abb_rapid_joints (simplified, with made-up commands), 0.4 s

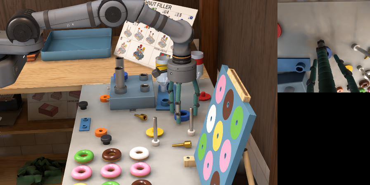R joints 15 -15 75 45 -20 71 -58, 716 -35 17, 0 0 -100, 64 -77 0, 82. Torso joints 802. Camera 553 -1496 764, 1 91 -41, 100 -3 -4
MoveAbsJ [14.7,-15.3,75.2,44.8,-19.7,70.8,-58.5], v10, fine, tool0;
g_MoveTo 81.6;
Set_torso [801.8];

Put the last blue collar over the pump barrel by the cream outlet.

MoveAbsJ [14.7,-15.4,75.3,44.9,-19.6,70.6,-58.4], v10, fine, tool0;
g_MoveTo 47.6;
